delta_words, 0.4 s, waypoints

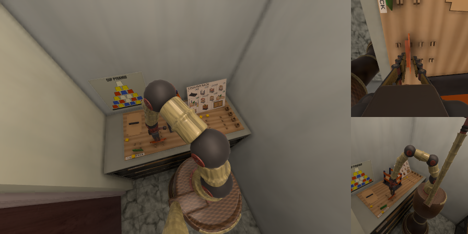R -154 963 383, 1 100 0, -26 0 96, 20. Base. Camera 1053, 0 85 53, 100 0 0

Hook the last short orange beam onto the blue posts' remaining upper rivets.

R right 1 down 9 tipaway 0 B500500501
